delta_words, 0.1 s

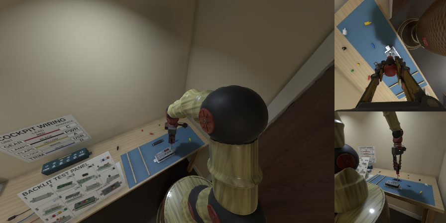R 34 715 437, 0 100 0, -5 0 -100, 31. Base. Camera 1779, 0 71 71, 100 0 0

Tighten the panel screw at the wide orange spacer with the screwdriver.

R right 1 down 2 away 2 cw 32 close 9 B500500500
